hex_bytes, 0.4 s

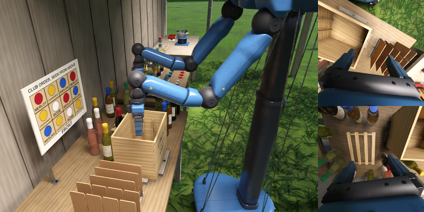R -126 572 1345, 0 100 0, 4 0 -100, 94. L -95 570 875, 0 100 0, 4 0 -100, 94. Base. Camera 922, -1 47 88, 100 2 0

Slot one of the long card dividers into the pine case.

8008008008008008000008027FE7FA800800800000959D666D5
